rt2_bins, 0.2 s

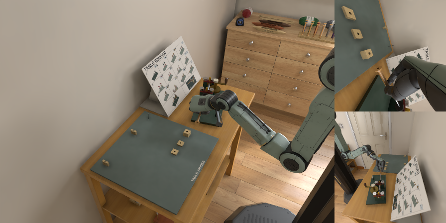R 529 -231 82, 4 -58 -82, 100 4 2, 0, tips 20 42 148, 22 65 151, 8 54 76, -13 51 68. Base. Camera 332 761 976, 26 -70 -66, -94 -34 -2

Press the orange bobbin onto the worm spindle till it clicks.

0 129 126 128 128 128 128 255 128 128 128 128 128 128 128 128 128 128 128 128 128 128 128
